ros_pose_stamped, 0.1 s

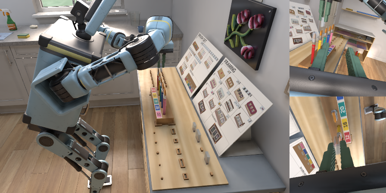R 475 -2 1093, 0 1 -100, -100 1 0, 12. L 356 195 1066, 25 -97 4, -97 -25 1, 36. Base. Camera 318 -989 1559, 6 83 -55, 100 -9 -2
right_pose: {position: {x: 0.4746, y: -0.0020, z: 1.0930}, orientation: {x: -0.704, y: 0.711, z: 0.004, w: 0.001}}
right_gripper: {position: 0.0117}
left_pose: {position: {x: 0.3559, y: 0.1954, z: 1.0662}, orientation: {x: 0.549, y: -0.424, z: 0.567, w: 0.443}}
left_gripper: {position: 0.0357}
base: {forward: 0.0000, left: 0.0000, turn_left: 0.000}

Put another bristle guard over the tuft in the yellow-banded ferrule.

right_pose: {position: {x: 0.4712, y: 0.0081, z: 1.0883}, orientation: {x: -0.704, y: 0.710, z: 0.005, w: 0.002}}
right_gripper: {position: 0.0000}
left_pose: {position: {x: 0.3559, y: 0.1951, z: 1.0662}, orientation: {x: 0.549, y: -0.424, z: 0.567, w: 0.443}}
base: {forward: 0.0001, left: 0.0000, turn_left: 0.000}
